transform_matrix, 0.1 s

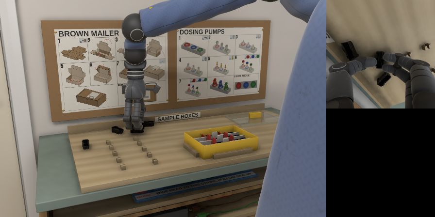R 843 83 34, 0 1 -100, -81 59 1, 14, tips 0 -21 159, 15 15 160, -15 15 161. Base. Camera -125 426 364, 88 -41 -25, -42 -91 -1
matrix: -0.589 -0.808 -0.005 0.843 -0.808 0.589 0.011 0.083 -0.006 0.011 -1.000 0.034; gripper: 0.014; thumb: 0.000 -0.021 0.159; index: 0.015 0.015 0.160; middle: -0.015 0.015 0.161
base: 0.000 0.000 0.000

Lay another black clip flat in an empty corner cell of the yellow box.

matrix: -0.589 -0.808 -0.005 0.843 -0.808 0.589 0.011 0.083 -0.006 0.011 -1.000 0.050; gripper: 0.000; thumb: 0.000 -0.013 0.154; index: 0.015 0.010 0.157; middle: -0.015 0.009 0.157
